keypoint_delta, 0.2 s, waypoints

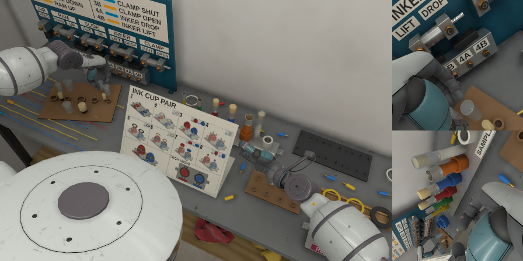R 146 869 610, -82 -26 51, 5 86 50, 11, tips 24 36 133, 26 80 136, 9 55 93. L -403 977 1006, 0 100 1, -48 0 -88, 35, tips 21 -31 153, 34 -85 155, 9 -86 154. Base. Camera 1059, 0 80 61, 100 -1 0

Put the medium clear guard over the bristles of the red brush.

R500500500500504503500496499t500501500i500500500m500500500 L510507502498500496502500504t500500500i500500500m500500500 B500500500
